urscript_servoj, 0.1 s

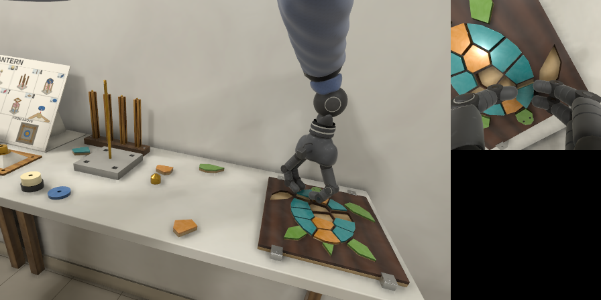R joints -23 106 -7 66 -68 26 41, 501 -1034 36, 0 0 -100, 84 54 0, 25, tips 0 -26 159, 15 22 160, -15 22 160. Torso joints 639. Base. Camera -90 -711 409, 91 -13 -39, -9 -99 11
servoj([-0.4045, 1.8571, -0.1141, 1.1453, -1.1822, 0.4500, 0.7098])
rq_move(213)
set_thumb([0.000, -0.026, 0.159])
set_index([0.015, 0.022, 0.160])
set_middle([-0.015, 0.022, 0.160])
set_torso([0.639])
set_base([0.000, 0.000, 0.0000])

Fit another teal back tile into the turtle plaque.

servoj([-0.4021, 1.8555, -0.1156, 1.1485, -1.1806, 0.4460, 0.7097])
rq_move(238)
set_thumb([0.000, -0.023, 0.158])
set_index([0.015, 0.019, 0.160])
set_middle([-0.015, 0.019, 0.159])
set_base([0.000, 0.000, 0.0001])
